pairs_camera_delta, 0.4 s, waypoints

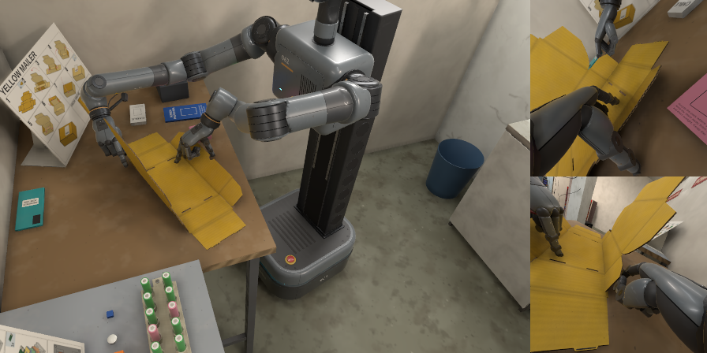R -476 -69 1317, 21 78 59, 25 54 -80, 0, tips 35 78 95, 30 110 120, 6 40 64, -13 38 59. L -236 -63 1331, 1 79 61, 91 -25 32, 73, tips 17 13 122, 29 -108 123, 6 -44 75, -13 -40 67. Base. Camera 1743, 5 -69 -72

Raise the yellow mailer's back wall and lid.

R: position x=-15 y=-9 z=+10 rotation rx=+0.7 ry=-0.7 rz=+2.3 thumb thumb_x=+1 thumb_y=-1 thumb_z=+0 index index_x=+0 index_y=+0 index_z=+0 middle middle_x=+0 middle_y=+0 middle_z=+1 ring ring_x=+0 ring_y=+0 ring_z=+0 | L: position x=+3 y=+8 z=+10 rotation rx=+0.8 ry=+2.8 rz=-1.9 grip=-15 thumb thumb_x=+0 thumb_y=+0 thumb_z=+0 index index_x=-1 index_y=+5 index_z=+1 middle middle_x=+0 middle_y=+0 middle_z=+0 ring ring_x=+0 ring_y=+1 ring_z=+0 | base forward=+0 left=+0 turn_left=+0.0
